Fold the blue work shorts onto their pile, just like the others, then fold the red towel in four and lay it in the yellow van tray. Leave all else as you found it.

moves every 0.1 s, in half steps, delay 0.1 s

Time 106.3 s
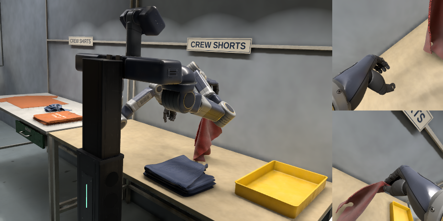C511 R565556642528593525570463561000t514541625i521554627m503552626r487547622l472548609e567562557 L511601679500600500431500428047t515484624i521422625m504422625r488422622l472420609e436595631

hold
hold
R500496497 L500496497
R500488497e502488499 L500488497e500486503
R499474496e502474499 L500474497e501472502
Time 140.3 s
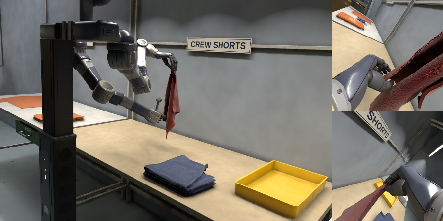C511 R513522677550586492585449487000t514541625i522554627m503552626r487547622l472548609e469543627 L501598682565531569573500431027t515474624i521432626m504432625r488432622l473430609e424552601

hold
hold
hold
hold
hold
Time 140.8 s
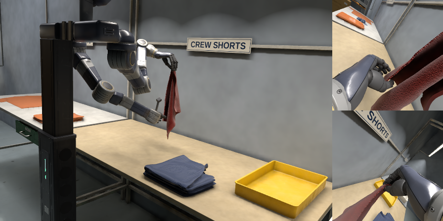C511 R513522677550586492585449487000t514541625i522554627m503552626r487547622l472548609e469543627 L501598682565531569573500431027t515474624i521432626m504432625r488432622l473430609e424552601

hold
hold
hold
hold
hold
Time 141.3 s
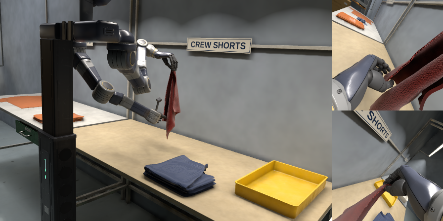C511 R513522677550586492585449487000t514541625i522554627m503552626r487547622l472548609e469543627 L501598682565531569573500431027t515474624i521432626m504432625r488432622l473430609e424552601

hold
hold
hold
hold
hold
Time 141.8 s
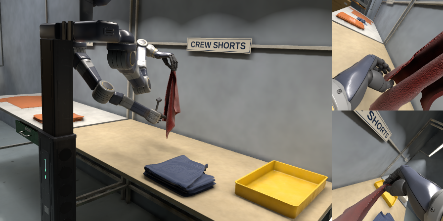C511 R513522677550586492585449487000t514541625i522554627m503552626r487547622l472548609e469543627 L501598682565531569573500431027t515474624i521432626m504432625r488432622l473430609e424552601

hold
hold
hold
hold
hold
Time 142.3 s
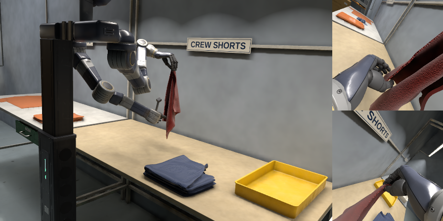C511 R513522677550586492585449487000t514541625i522554627m503552626r487547622l472548609e469543627 L501598682565531569573500431027t515474624i521432626m504432625r488432622l473430609e424552601

hold
hold
hold
Lt500498500i500502500m500502500r500502500l500502500
Lt500495500i500506500m500505500r500505500l500505500
Lr500505500
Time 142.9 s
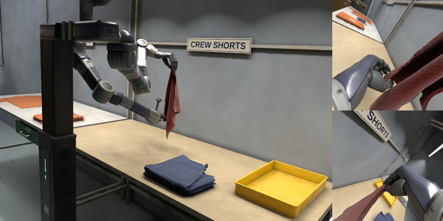C511 R513522677550586492585449487000t514541625i522554627m503552626r487547622l472548609e469543627 L501598682565531569573500431025t515473624i521433626m504433625r488433622l472431609e424552601

Lt500495500i500506500m500505500r500505500l500505500
Lt500496500i500506500m500505500r500505500l500505500
Lt500496500i500506500m500505500r500505500l500505500
Lt500496500i500506500m500505500r500505500l500506500
Lt500496500i500507500m500505500r500505500l500506500
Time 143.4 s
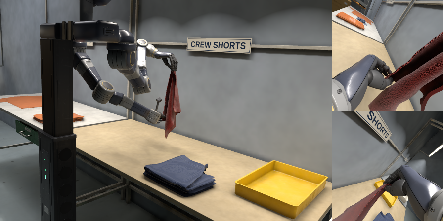C511 R513522677550586492585449487000t514541625i522554627m503552626r487547622l472548609e469543627 L501598682565531569573500431009t515466624i521443626m504441625r488441622l472439609e424552601

Lt500496500i500507500m500505500r500505500l500506500
Lt500495500i500507499m500505500r500505500l500506500
Lt500494500i500507498m500506500r500506500l500506500
Lt500493499m500506499r500506500l501505500
Lt500495498i499504498m500504499
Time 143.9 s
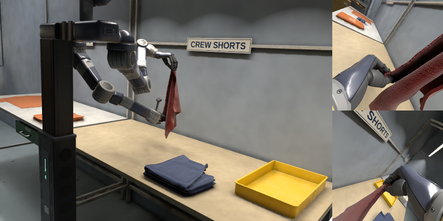C511 R513522677550586492585449487000t514541625i522554627m503552626r487547622l472548609e469543627 L501598682565531569573500431001t515464626i522448626m504449626r488449622l472449610e424552601

Lt502479493i498512495m501505497
Lt504466485i497519491m501508495
Lt505458479i497522489m501510494
hold
hold
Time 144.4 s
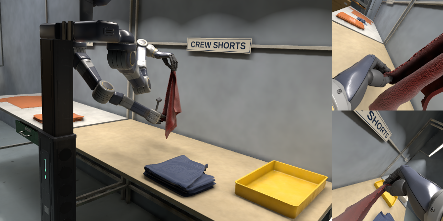C511 R513522677550586492585449487000t514541625i522554627m503552626r487547622l472548609e469543627 L501598682565531569573500431000t515462625i523448626m504451625r488453622l473451610e424552601

hold
hold
hold
hold
hold
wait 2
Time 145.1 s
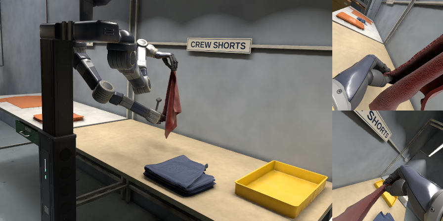C511 R513522677550586492585449487000t514541625i522554627m503552626r487547622l472548609e469543627 L501598682565531569573500431000t515462625i523448626m504451625r488453622l473451610e424552601

hold
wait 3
Le507492499
Le516480497
Le520472496
Le522470498
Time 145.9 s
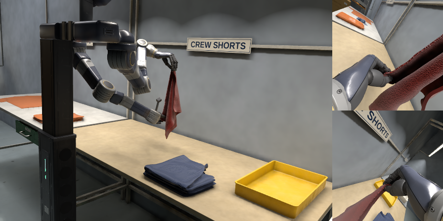C511 R513522677550586492585449487000t514541625i522554627m503552626r487547622l472548609e469543627 L501598682565531569572500431000t515462625i523448626m504451625r488453622l473451610e425550601

Le523470499
R497498497500498500500 L494498499502504499500
R499500496501496502500e495508497 L486498502502510496500e489498483
R499504493501492502500e489514493 L475498505503516495500
R497506490501488504500e491520489 L467494507504524492500
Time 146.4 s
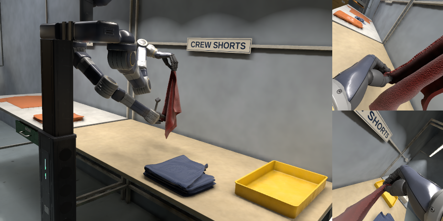C511 R513522677549587493586450488000t514541625i522554627m503552626r487547622l472548609e469544627 L500598682568530567570500429000t515462625i523448626m504451625r488453622l473451610e427544598

R498508488501486504500e493522488 L462492508505528491500
R501508489501484504500e491524486 L464490510505528491500
R502510490501484504500e490524485 L465490514505528491500
R504512489501486504500e490522485 L467490517507530489500
R503512487501486504500e493522485 L470490517507530489500
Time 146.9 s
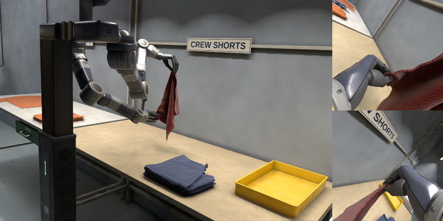C511 R514525675546589500589454499000t514541625i522554627m503552626r487547622l472548609e466550623 L492595684585521549550498413000t515462625i523448626m504451625r488453622l473451610e410554590

R503514487503486503500 L470488517505528491500
R503514487504486505500 L469488518505528491500
R503514487502486506500 L470488520506528492500
R503514487501484504500 L475484521506524501500
R503514487501486504500 L481482521509518514500
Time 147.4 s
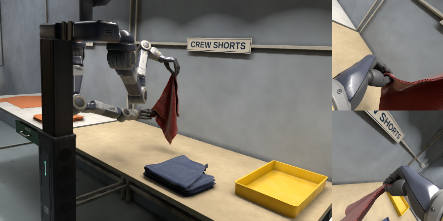C511 R515529672541591508590458511000t514541625i522554627m503552626r487547622l472548609e465556618 L485592689596511524524500403000t515462625i523449626m504451625r488453622l473451610e387571600

R504514486501486504500 L483482520512514524500
R504516486501486504500 L483480520513512528500
R504516486501486504500 L481478521513510528500
R504518486501486504500 L481476521512510527500
R504518486502486506500 L481476521512510527500
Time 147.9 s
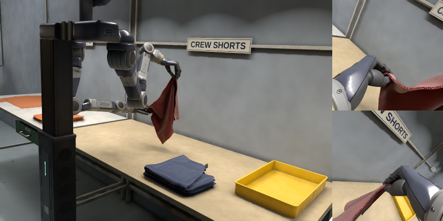C511 R516534669536592514589461523000t514541625i522554627m503552626r487547622l472548609e466561613 L480588694595529513509513401000t515462625i523449626m504451625r488453622l473451610e380575605

R504518486502486506500 L482476523513512525500
R504520489503486503500 L484474521513512525500
R504520489503486503500 L485474520512512527500
R503520487501486504500 L485474520512510527500
R504520486501486504500 L486474517512510527500
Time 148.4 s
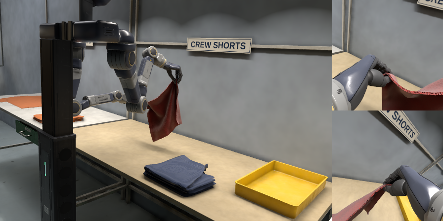C511 R517539667530593520587465534000t514541625i522554627m503552626r487547622l472548609e466566607 L476582700586550507494525403000t516462625i523449626m504451625r488453622l473451610e378578614

R505522488501486504500 L486476514512512527500
R503522487501486504500 L487478513512512527500
R501520489501486504500 L488478510512512527500
R501520492502486506500 L488480510512512527500
R501522492502486506500 L489478509513512525500
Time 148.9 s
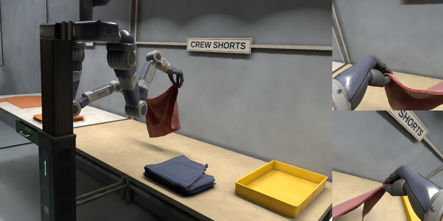C511 R518545664523594525583468545000t514541625i522554627m503552626r487547622l472548609e466570601 L472576705571570506476532408000t516462625i523449626m504451625r488453622l473451610e370581636

R502522490503486503500 L491476508513510525500
R504522489503486503500 L492476506512510527500
R503524487501486504500 L492478506512512527500
R504524489501486504500 L492478506512512527500
R502524490501486504500 L492478506512512527500
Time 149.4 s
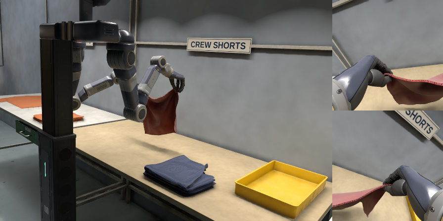C511 R519552662515595529578471556000t514541625i521554627m503552626r487547622l472548609e465574594 L469571708552585508459534415000t516462625i523449626m504451625r488453622l473451610e364576663

R502522490502486506500 L494478505512512527500e509460576
R501524492502486506500 L495478504512512527500e511456572
R501526492503486503500 L495480504512512527500e517458564
R502526490501486504500 L496480501512510527500e521458556
R501522492501488504500 L497480500511510522500e521462547
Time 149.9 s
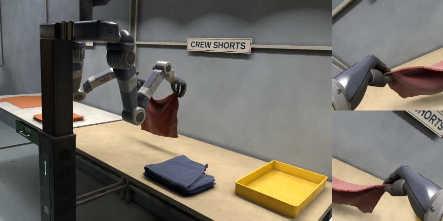C511 R519559661507595532571473565000t514541625i521554627m503552626r487547622l472548609e464576588 L467566710531594514442530425000t516462625i523449626m504451625r488453622l473451610e367565682

R501516494503492503500 L498484501508508516500e515470534
R501510494501494502500 L497490500505504512500
L497494497502502506500
hold
hold
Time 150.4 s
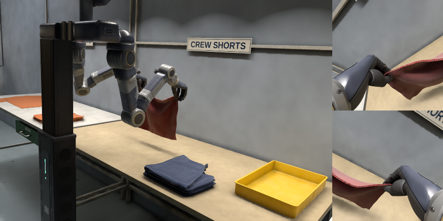C511 R520563660502594533566474570000t514541625i521554627m503552626r487547622l472548609e464577586 L466563711518597519433526430000t516462625i523449626m504451625r488453622l473451610e370559690

hold
R499500498
hold
L500500497
hold
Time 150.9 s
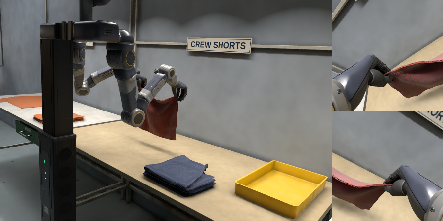C511 R520563660502594533566474570000t514541625i521554627m503552626r487547622l472548609e464577586 L466563711518597519433526430000t516462625i523449626m504451625r488453622l473451610e370559690

L500500497
hold
hold
hold
hold
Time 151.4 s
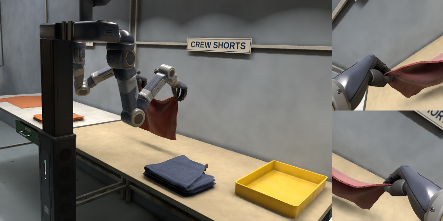C511 R520563660502594533566474570000t514541625i521554627m503552626r487547622l472548609e464577586 L466563710518597519433526430000t516462625i523449626m504451625r488453622l473451610e371559690

hold
hold
hold
hold
hold
hold
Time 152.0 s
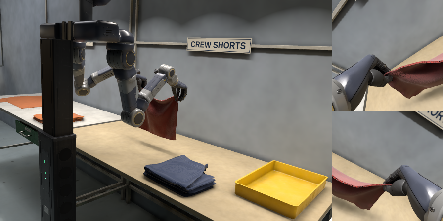C511 R520563660502594533566474570000t514541625i521554627m503552626r487547622l472548609e464577586 L466563710518597519433526430000t516462625i523449626m504451625r488453622l473451610e371559690

hold
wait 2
R499504498 L499504498
R499516498e501518502 L499516498e500518500
R497532497e503534503 L497532497e501534502
R499546496e500544500 L497546497e500544500
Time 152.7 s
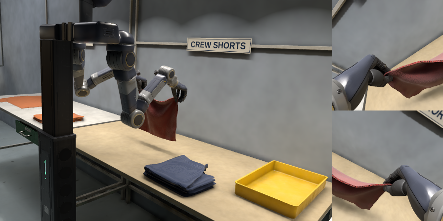C511 R520566660502594533566474570000t514541625i521554627m503552626r487547622l472548609e463579585 L466566710518597519433526430000t516462625i523449626m504451625r488453622l473451610e370560690

R500550497e497544497 L499550498e499546496
R499548498e497542497 L499548498e499546496
R499540498e500540500 L499540498e502540499
R499536498e503538503 L499536498e501538502
R499534498e504538505 L500534497e503536503
